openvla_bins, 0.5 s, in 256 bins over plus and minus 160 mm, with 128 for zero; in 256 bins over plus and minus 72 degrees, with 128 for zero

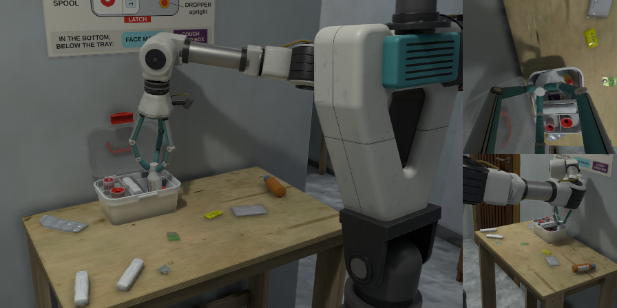R -200 29 1228, -11 88 46, -16 44 -88, 18, tips 0 -15 199, 15 9 199, -12 7 200. Base. Camera 558, 3 -94 -35

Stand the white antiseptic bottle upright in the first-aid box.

136 106 123 128 128 127 44 128 122 128 133 131 129 121 132 129 128 128 128
